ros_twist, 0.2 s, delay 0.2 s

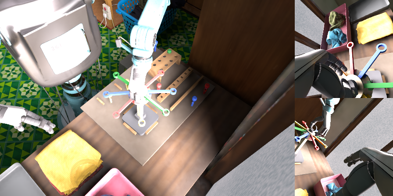R 447 -282 353, 26 22 -94, 72 61 34, 96, tips 15 -12 123, 21 106 124, 4 106 125. L 516 68 286, -18 23 -96, -59 75 29, 47, tips 19 -17 124, 21 -79 125, 4 -79 125. Base. Camera 879 -238 991, -37 37 -85, 68 73 2

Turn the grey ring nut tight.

right_twist: {linear: {x: 0.000, y: 0.000, z: 0.000}, angular: {x: 0.00, y: 0.00, z: 0.00}}
right_gripper: {position: 0.096}
right_thumb: {thumb_x: 0.000, thumb_y: 0.000, thumb_z: 0.000}
right_index: {index_x: 0.000, index_y: 0.000, index_z: 0.000}
right_middle: {middle_x: 0.000, middle_y: 0.000, middle_z: 0.000}
left_twist: {linear: {x: 0.071, y: -0.040, z: 0.000}, angular: {x: 0.00, y: 0.00, z: 0.00}}
left_gripper: {position: 0.053}
left_thumb: {thumb_x: -0.006, thumb_y: 0.004, thumb_z: 0.003}
left_index: {index_x: 0.000, index_y: 0.000, index_z: 0.000}
left_middle: {middle_x: 0.000, middle_y: 0.000, middle_z: 0.000}
cmd_vel: {linear: {x: 0.000, y: 0.000}, angular: {z: 0.00}}
